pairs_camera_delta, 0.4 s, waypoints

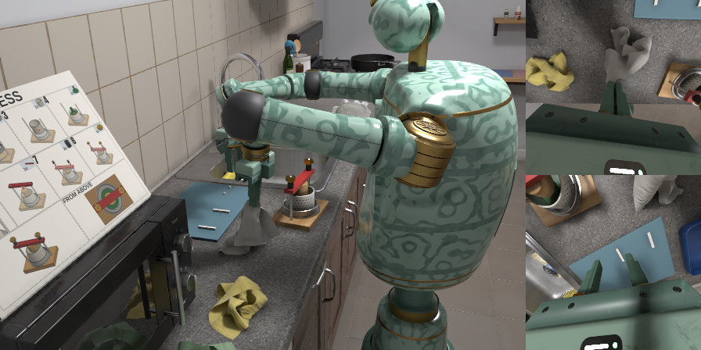R -79 -29 1484, 4 92 39, -55 35 -76, 43. L -21 65 1269, -3 91 42, 49 -35 79, 2. Base. Camera 726, -4 -92 -39

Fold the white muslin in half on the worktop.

R: position x=+0 y=+0 z=+0 rotation rx=-0.2 ry=+0.3 rz=+0.4 | L: position x=+34 y=+50 z=+1 rotation rx=+1.9 ry=-1.0 rz=+3.0 grip=-2 | base forward=+0 left=+0 turn_left=+0.0
